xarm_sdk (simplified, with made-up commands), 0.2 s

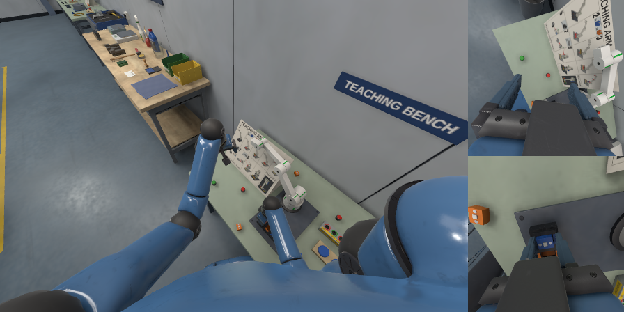R 328 -224 832, 0 -1 -100, 48 -88 1, 37. L 567 -57 1162, 30 -17 -94, -3 -99 17, 94. Base. Camera 102 -15 1748, 59 -11 -80, -19 -98 0
right.set_servo_cartesian([328.1, -224.5, 832.2, 179.7, 0.2, 28.9])
right.set_gripper_position(336)
left.set_servo_cartesian([567.1, -56.5, 1162.4, 170.0, -17.7, 1.6])
left.set_gripper_position(850)
base.move(0.0, 0.0, 0.0)

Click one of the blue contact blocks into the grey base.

right.set_servo_cartesian([326.7, -222.7, 828.7, 179.6, 0.5, 28.9])
right.set_gripper_position(395)
left.set_servo_cartesian([567.9, -56.1, 1162.4, 169.9, -17.6, 1.6])
base.move(-0.1, 0.1, 0.0)
